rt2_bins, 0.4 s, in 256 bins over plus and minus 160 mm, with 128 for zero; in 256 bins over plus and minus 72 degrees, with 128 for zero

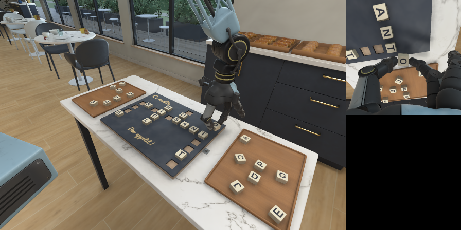R 599 -376 81, 1 -1 -100, 84 -54 1, 27, tips 0 -27 176, 30 115 165, 0 24 178, -30 119 162. Camera 58 -404 485, 76 29 -58, 36 -93 1

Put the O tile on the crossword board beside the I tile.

0 151 219 128 128 128 137 234 128 128 128 128 128 128 128 128 128 128 128 128
